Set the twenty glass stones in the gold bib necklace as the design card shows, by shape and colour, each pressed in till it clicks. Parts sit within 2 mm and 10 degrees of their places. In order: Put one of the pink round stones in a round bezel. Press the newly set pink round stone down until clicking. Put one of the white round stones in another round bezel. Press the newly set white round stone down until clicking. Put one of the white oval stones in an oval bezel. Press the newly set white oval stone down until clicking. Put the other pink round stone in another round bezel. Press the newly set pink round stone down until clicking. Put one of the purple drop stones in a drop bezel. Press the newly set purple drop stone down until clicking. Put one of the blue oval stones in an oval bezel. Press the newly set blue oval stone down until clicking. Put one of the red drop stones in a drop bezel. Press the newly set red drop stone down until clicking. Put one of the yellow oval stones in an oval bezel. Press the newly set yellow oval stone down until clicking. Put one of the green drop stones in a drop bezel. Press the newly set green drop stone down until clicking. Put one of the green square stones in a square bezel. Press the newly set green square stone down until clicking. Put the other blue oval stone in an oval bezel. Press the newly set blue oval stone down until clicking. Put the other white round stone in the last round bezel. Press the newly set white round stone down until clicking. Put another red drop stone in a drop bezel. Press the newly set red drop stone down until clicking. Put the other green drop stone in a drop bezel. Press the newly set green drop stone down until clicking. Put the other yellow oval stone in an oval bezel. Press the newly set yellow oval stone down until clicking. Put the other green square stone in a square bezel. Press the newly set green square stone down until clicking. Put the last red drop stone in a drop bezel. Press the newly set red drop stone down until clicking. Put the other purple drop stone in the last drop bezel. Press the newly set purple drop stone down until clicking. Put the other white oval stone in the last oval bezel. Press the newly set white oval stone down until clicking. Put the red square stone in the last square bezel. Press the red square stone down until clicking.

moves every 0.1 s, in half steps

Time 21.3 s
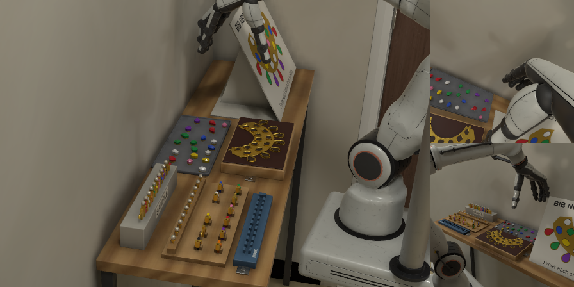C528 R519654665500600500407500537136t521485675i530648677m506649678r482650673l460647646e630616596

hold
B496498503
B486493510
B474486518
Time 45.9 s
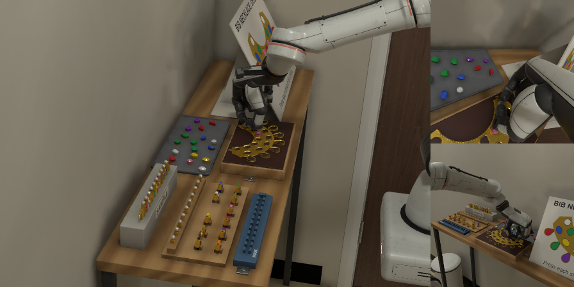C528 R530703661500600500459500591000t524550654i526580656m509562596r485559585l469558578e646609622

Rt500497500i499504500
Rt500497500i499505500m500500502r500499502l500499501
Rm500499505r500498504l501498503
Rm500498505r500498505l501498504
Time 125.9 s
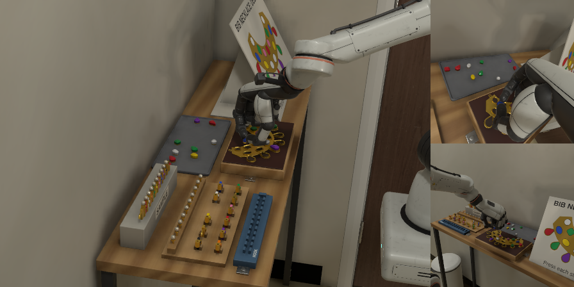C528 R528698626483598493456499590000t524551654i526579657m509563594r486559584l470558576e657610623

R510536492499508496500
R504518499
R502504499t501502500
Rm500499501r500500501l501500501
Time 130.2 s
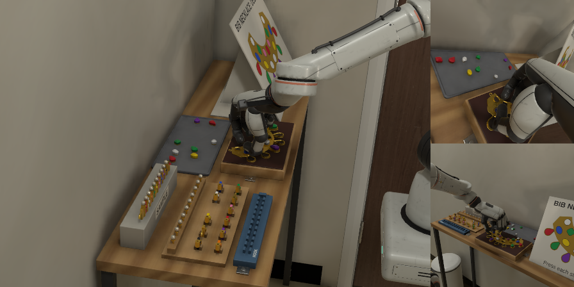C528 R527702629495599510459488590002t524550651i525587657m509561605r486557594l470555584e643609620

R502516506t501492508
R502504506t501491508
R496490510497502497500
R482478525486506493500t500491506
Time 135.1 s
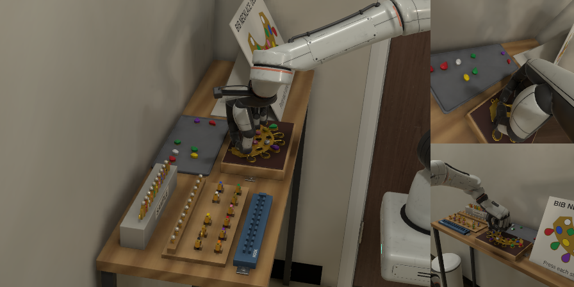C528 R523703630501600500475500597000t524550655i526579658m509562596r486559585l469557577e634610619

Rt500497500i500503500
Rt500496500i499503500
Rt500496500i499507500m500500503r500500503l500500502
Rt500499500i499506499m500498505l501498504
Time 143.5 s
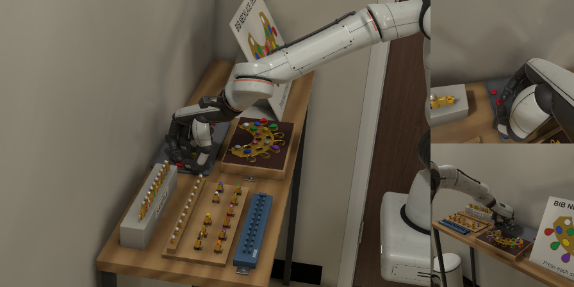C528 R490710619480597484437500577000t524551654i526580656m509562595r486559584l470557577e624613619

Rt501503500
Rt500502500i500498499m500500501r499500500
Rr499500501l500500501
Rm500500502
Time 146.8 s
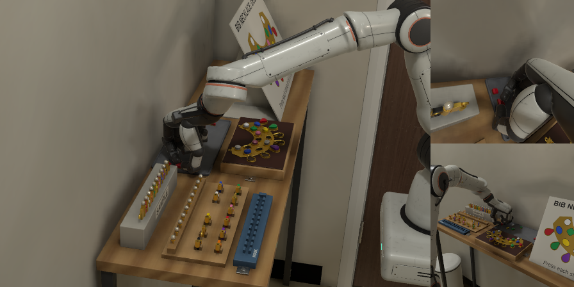C528 R490710618500600500444500583000t525550654i526581656m509562603r486557593l470556583e610618614

Rt500503499m500500495r500500496l501501496
Rm500500495r500500496l500501497
R503498501m500500496r500500496l500501497
R503490501m500500496r500501496l500501497
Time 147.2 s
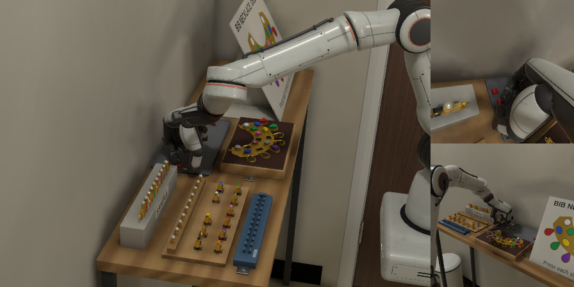C528 R490710618500600500444500583000t524550654i526581656m509562597r486557587l470557578e610618614

R508478503
R523464510500504500500
R544454519500508500500m500501499r499502498
R572452529500510500500
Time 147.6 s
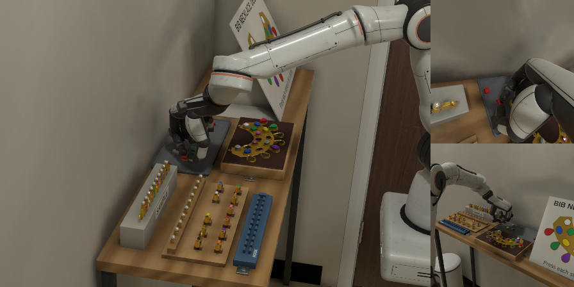C528 R495704620500600500446500584000t524550655i526580656m509562594r486558585l469558576e616615615

R593458538500514500500
R606472544500516500500
R616486546501518497500
R618496547501518497500
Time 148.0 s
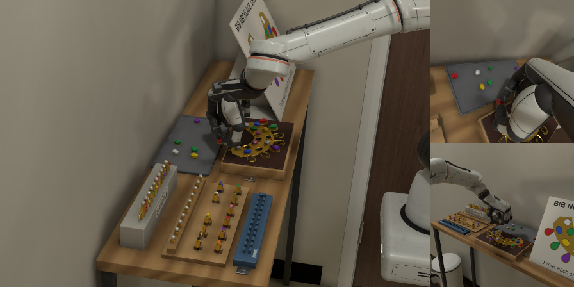C528 R517698628499600500456500590000t524550655i526580656m509563594r485559584l469558576e636610619

R618498547501518497500
R613500545500518496500
R603500543500516496500
R583506534500514496500
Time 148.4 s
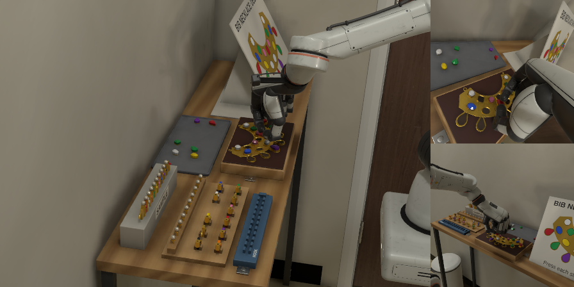C528 R542697638499600500468500595000t524550655i526580656m509563594r485559584l469558576e658610623

R562512525500510496500
R534516514503506497500
R511514506
R501508502
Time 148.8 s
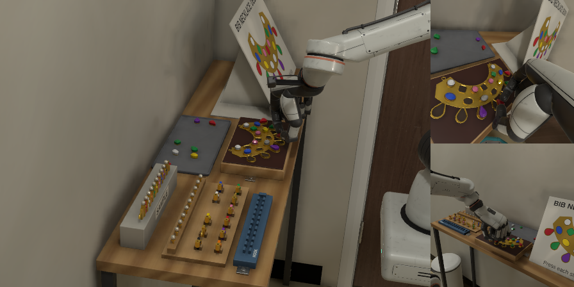C528 R550700641499600500473499596000t524550655i526580656m509563594r485559584l469558576e664611624

hold
R501500502499500498500
hold
hold
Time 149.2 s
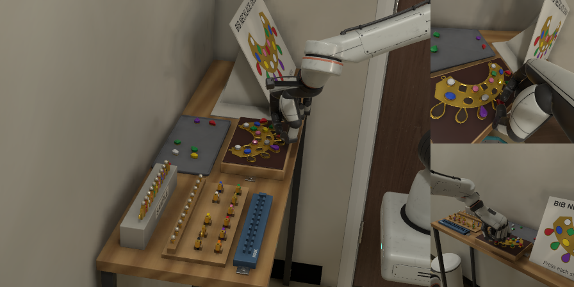C528 R550701641500600500473500596000t524550655i526580656m509563594r485559584l469558576e663611624

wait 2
R500500500
hold
R500500500
R500500500
hold
Ri500498500
R500502500500502500500
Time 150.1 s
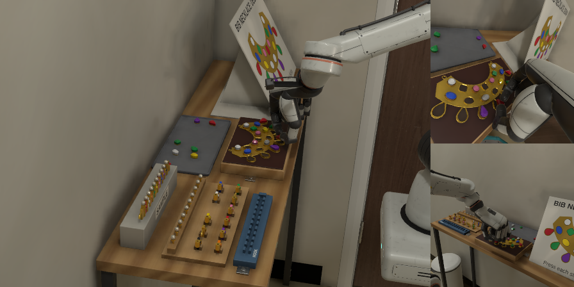C528 R550701641500600500473500596000t524550654i526581657m509563594r485559584l469558576e663611624

R498504501500506500500
R498506501500506500500t500504499i500497499
R500506500500504500500
R500506500
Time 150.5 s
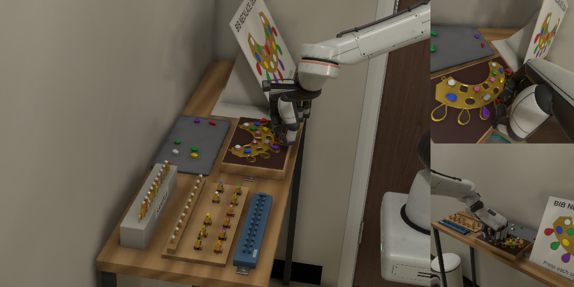C528 R550702641501600500476500597000t524551655i526581657m509563594r485559584l469558576e661611623

R500504500i501496498
hold
Rt501504498
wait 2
Rt500502499i500498499
Rt499500500i500499500
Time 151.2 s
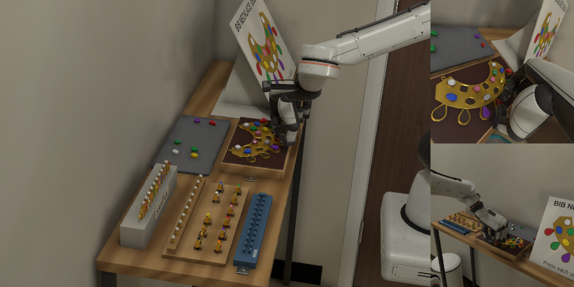C528 R550703641500600500476500597000t524551655i526581657m509563594r485559584l469558576e661611623

Rt500499500i500501500
Rt500498500i500502500
Rt501497500i500503500
Rt500496500i499504500
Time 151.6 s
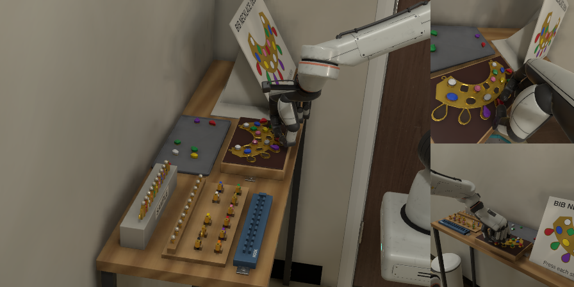C528 R550703641501600500476500597002t524549655i526582657m509563594r485559584l469558576e661611623

R501500502t500498500i499505500m500500503r500499502l500499502
Ri499503500m500499507r500500504
Rm500499507r500501505l500500504
Rm500499507r500501505l500501504
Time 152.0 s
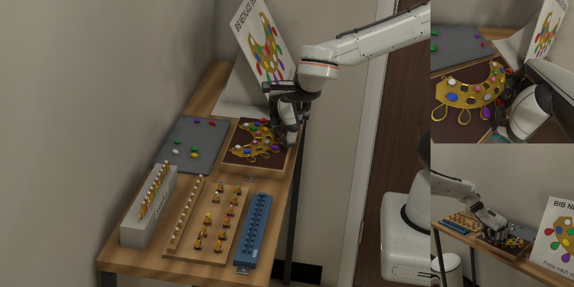C528 R550703641501600500476500597006t524547655i525587657m509562600r486559587l469557579e661611623

R500496500m500500503r500500503l501500502
R500488500m499500503r500500502l501500502
R500486504503500501500m499501502r500499502
R498488512510500503500l500499502
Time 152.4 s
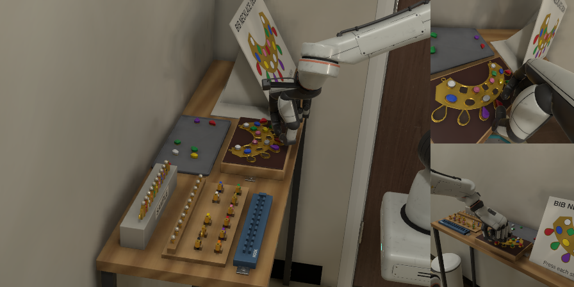C528 R550701641500600501476499597006t524547655i525587657m509561604r486559591l469557582e661611623

R497492514514500503500
R495498515515500505500m500500501r500499502
R496506512512500504500l501499501
R499512507m500500501
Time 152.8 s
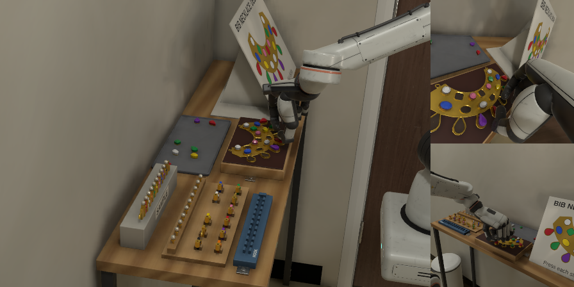C528 R549701645498599511477489597006t524547655i525587657m509561605r486558593l469556584e660611624

R501514502r500499501
R503520501
R501522502t501499502
R501524504t501498503
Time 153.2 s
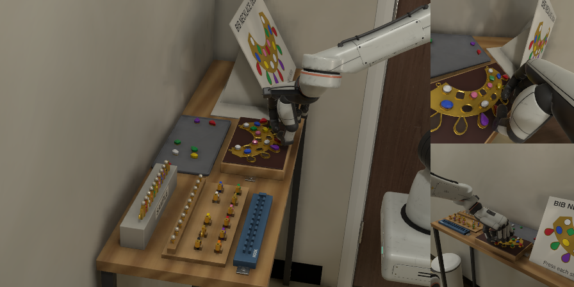C528 R549702644497599511476488596004t523549651i525587657m509561605r486557594l470555584e660610624

R501524504
Rt502496505
Rt502494506
Rt502494507
Rt502493507
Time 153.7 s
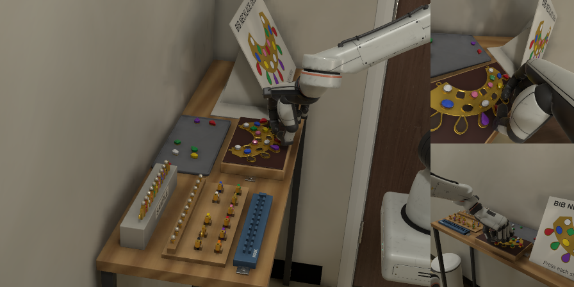C528 R549702644497599511476489597003t524550650i525587657m509561605r486557594l470555584e660610624

R501512504t502490509i500501500
R501500504t502489509i500501499
R493492503497494497500t502489508
R478490500484484491500t502489506
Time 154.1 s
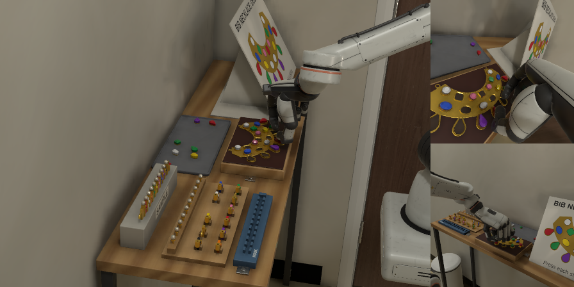C528 R548700645497600509474491596009t525544657i525588656m509562605r486557594l470555584e661611624

R454488497481466490500t501493503
R422484495490444496500t500497501
R404484491496430501500t499505496
R396492488499424503500t498507495
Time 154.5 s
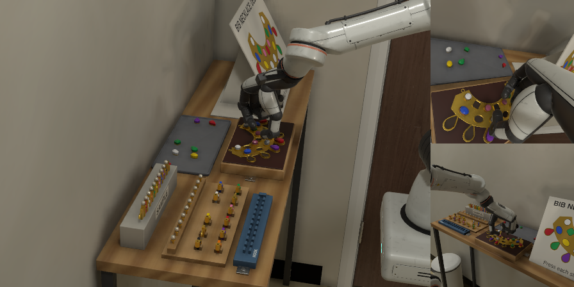C528 R533698643503600500440502580015t526539659i525588656m509562605r486557594l470555584e656610622

R398496487500426504500
R414498489499438507500t499503498
R425498491499446507500
R431502493498450505500
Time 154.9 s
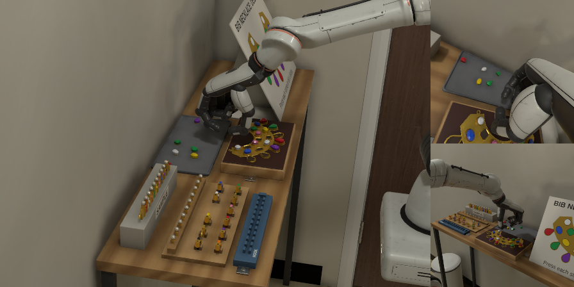C528 R513698640503600501409503541009t524545655i525588656m509562605r486557594l470555584e643609622

R433512495498450505500
R433520495498452505500
R447526496498462505500
R466532496498476505500
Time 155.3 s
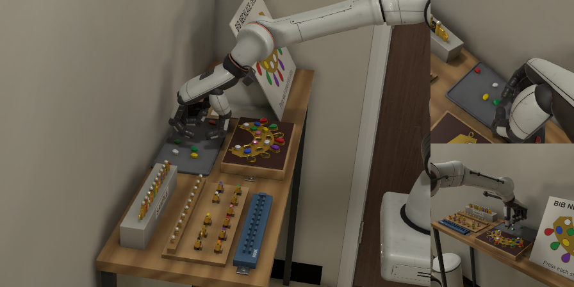C528 R499703639503600501400503507008t524545655i525588656m509562605r486557594l470555584e629611624

R484532498498488505500
R496524500
R503512501
hold
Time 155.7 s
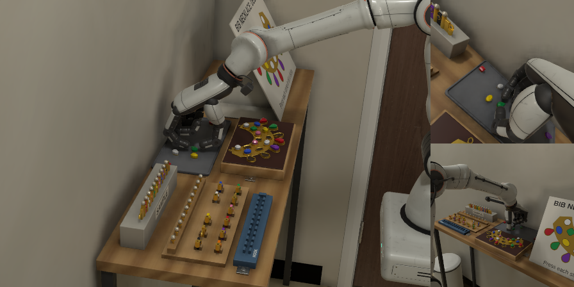C528 R496709639501600501400501501008t524545655i525588656m509562605r486557594l470555584e626612625

R503500501
hold
hold
R500504500t500504500i500495500
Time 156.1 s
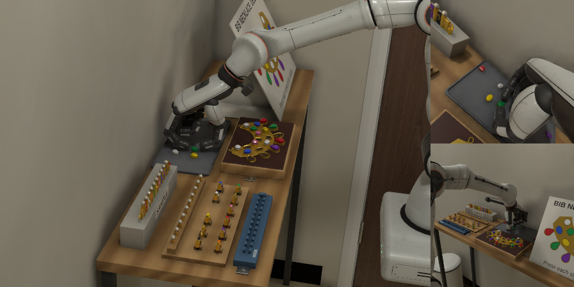C528 R496709639500600500400500502008t524545655i525588656m509562605r486557594l470555584e626612625

R500508500
R501506502
Rt500503500i501495500
R503500501t500503500i501495500
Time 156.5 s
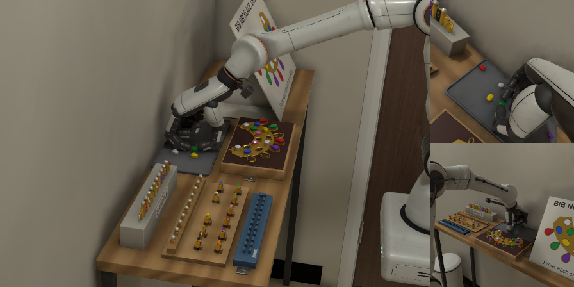C528 R496710639500600500400500502002t524549655i525584657m509561605r486557594l470555584e625612626

Rt500503500i501495500
Rt500499499i500499499
Rt500501498i500497498m500500498r500500497l501500499
Rt500502498m500500495r500500496l501501496
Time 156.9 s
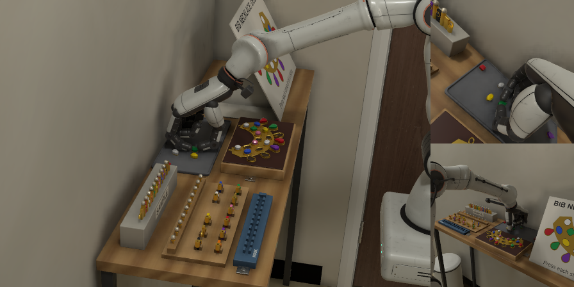C528 R496710639500600500400500502001t524549654i526581657m509562605r486557594l470555584e625612626

Ri500497499r500500496
Rm500500495r500500496l501501496
Rm500500496r500500496l500501497
R504496499m500500496r500500496l500501497
